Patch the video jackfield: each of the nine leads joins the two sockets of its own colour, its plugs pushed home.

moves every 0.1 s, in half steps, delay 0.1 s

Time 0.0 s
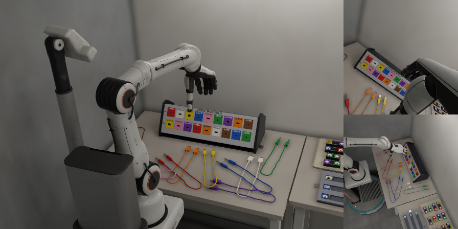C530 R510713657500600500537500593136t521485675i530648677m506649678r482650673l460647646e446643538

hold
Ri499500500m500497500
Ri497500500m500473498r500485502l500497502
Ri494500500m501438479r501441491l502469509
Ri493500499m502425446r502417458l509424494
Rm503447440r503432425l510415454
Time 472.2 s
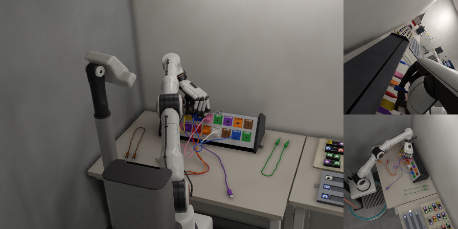C530 R509759695489596474591499458000t522552653i527580657m509565589r486562579l469560572e483699617

Ri505474483
hold
hold
hold
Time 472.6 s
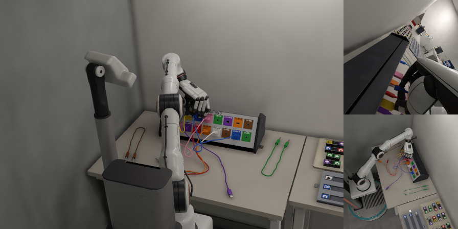C530 R509759695489596474591499458000t522553653i526580657m509565589r486562579l469560572e483699617

hold
R503504503
R502504505
R504506506
R506508506
hold
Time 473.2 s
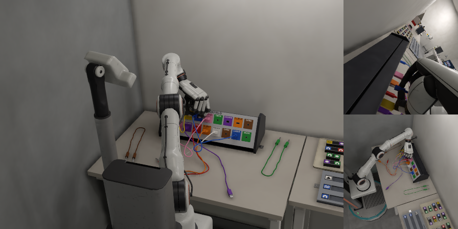C530 R509759695489596475591499458000t522553653i526580657m509565589r486562579l469560572e483699618

R506510508
hold
hold
R507510509
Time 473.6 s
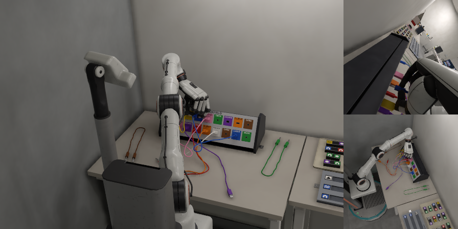C530 R509759695489596475591499458000t521553653i526580657m509565589r486562579l469560572e483700618

R507512511
R509514512
R509516510
R511516512
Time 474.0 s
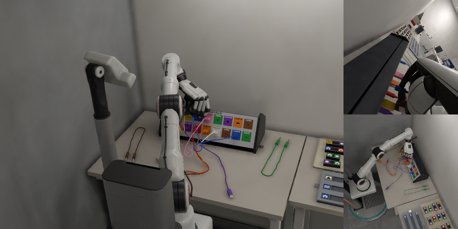C530 R509759695490596476590499457000t520553653i526580657m509565589r486562579l469560572e483700618

R510516514
hold
hold
hold
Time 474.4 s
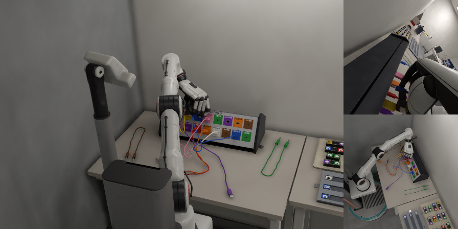C530 R509760696490596476590498457000t518553653i526580657m509565589r486562579l469560572e483701619

hold
R508512507t507519491i504480488
R506510506t502506498i501492497
R505506504t500499500i499500500
R503504499t501499500i500501500
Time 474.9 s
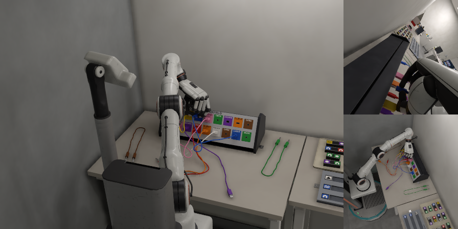C530 R510760697490596475591499458000t517552654i526581658m509565589r486562579l469560572e483701619

R499500496t501499499i500501499
R496496492t500498500i499503500
R496494488502500501500t501494500i499507500m500499503r500499502l500499502
R495492483504500499500t504494501i499509500m500498509
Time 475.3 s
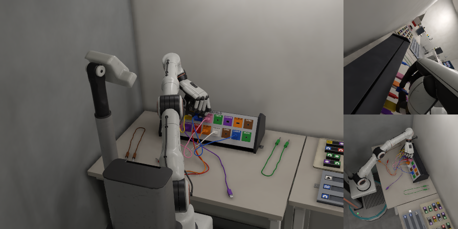C530 R509760696489596474591499459002t518550653i526583657m509565589r486562579l469560572e483701619

R495492479511502500500t505496501i499508500m500497510r500498506l501497507
R493490476517502500500i500502500m500499510r500497510l502496506
R492488474522502499500t502499501i500499500m499500507l501498507
R494490475522504499500i500498500m499500505r499501504l501500505
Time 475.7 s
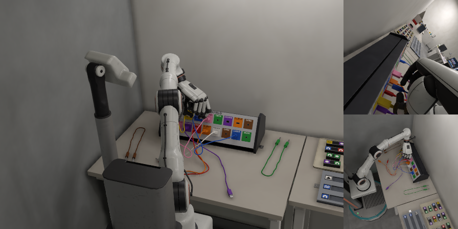C530 R508758692489598483591503458010t523545654i525591657m509562601r486558588l470555579e482691611

R495492479518504498500t501500500r500500503l500501504
R496494486513502498500t501500500m500500502l501500503
hold
Rr500499502
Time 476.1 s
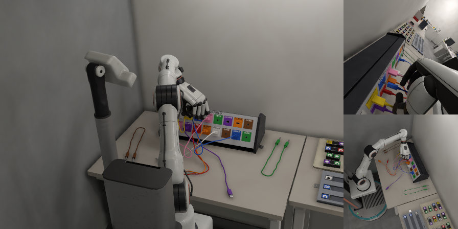C530 R507758690490599495590507457010t524544655i525590657m509561605r486558592l470556584e482681600

hold
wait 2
R501500496t500502500i500497500
Rt500505500i501495500
R503500497i501495500
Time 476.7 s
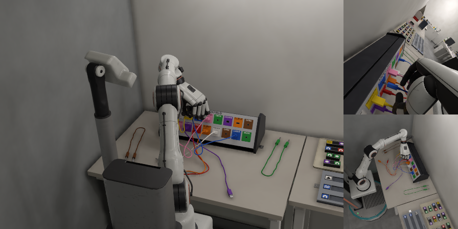C530 R507758690490599495590507457009t524545655i525589657m509561605r486557594l470556585e482681600

R503500497i501494500
Rt500502500i500495500
Rt500502500i500494500
R501498496t500503500i500494500
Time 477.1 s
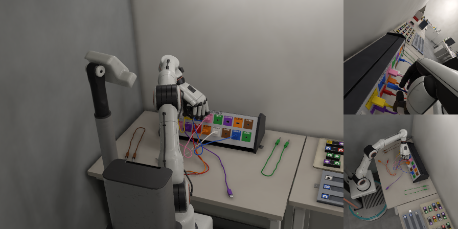C530 R507758690490599495590507457001t524549655i526583657m509561605r486557594l470556585e482681600

Rt500504500i501494500
R503500499t500504500i501494499
R503500503t500504500
R504502508t501505497i501493496m500501500r500500499l500500499
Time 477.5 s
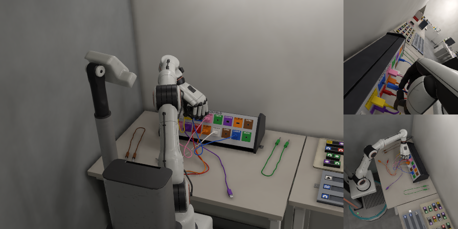C530 R507758689490599495590507457000t524553655i526577658m509561605r486557594l470556585e482680600

R505504510t503515492i503484490m500500496r500500496l500500497
R507506515t505524486i506475483m500500495l501500496
R506508519t505526485i505474482m500500495r500500496l501501496
R505510521502500501500m500500495r500500496l501501496
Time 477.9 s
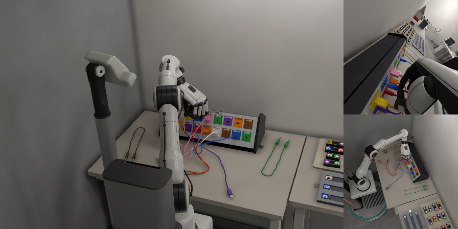C530 R508759692490599495590507456000t523555653i527575656m509562601r486557590l470556581e482683603

R508512526m500500496r500500496l501501496
R507514528m500500496r500501496l500501497
R504512525m500500496r499501496l500501497
R503510522m500500496r499501496l500501497
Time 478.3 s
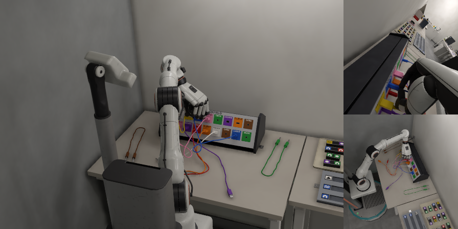C530 R508760695490599496589507455000t522556653i526577657m509562595r486558585l470557577e483685605

R504510518m500500496r499501496l500501497
R504506512
R504502506m500502498r500502498l500501498
R503502503
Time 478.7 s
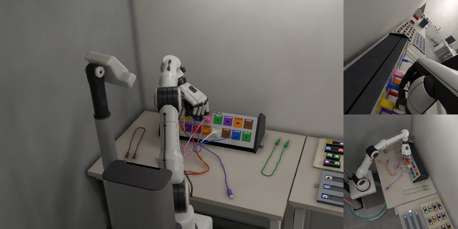C530 R508760695490599497589507455000t522557653i526577657m509562591r486558581l469558574e483685605

R504500501
Rm500501499r499502499
R503500503
hold
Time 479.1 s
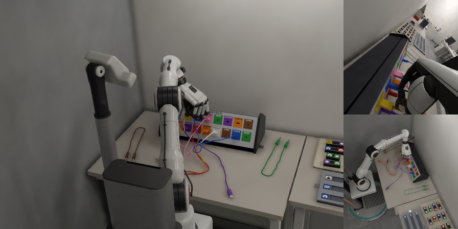C530 R509760694490599496589507456000t522557653i526576657m509564589r485561580l469559572e483684604

hold
R501498503t505521488i505477484m500499501r500500501l500500501
R502498501t504507495i502491493m500497505r501497504l501499502
R501494498t502492500i499508498m500500509r501496510l501498506
R499488496t502487502i498514500m500499509r500497512l501498506
R502472488t501486502i498515501
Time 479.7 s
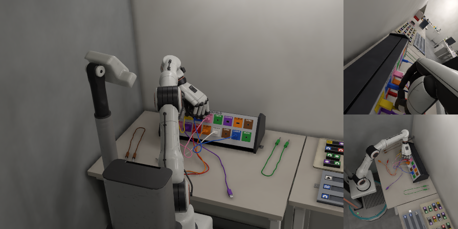C530 R509760694490599496590507456000t524552653i526580655m509563596r486557587l469557577e483684603

R507462479500502500500t500492501i499508501m500500503r500500503l500500502
R521452463502506501500t500498500i500502500m500500503r500500502l500500502
R539448448502508501500i500499500m499500506l500500502
R564448433503510499500l500500502
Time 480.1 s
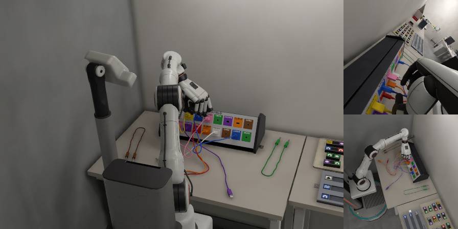C530 R511753690490599496589507455014t524542654i525592656m509562601r486557593l469557580e483680599

R581458427503514499500m500500503l500500502
R596468426503516497500l501500502
R601478430504514495500
R610490435505512493500l501499501
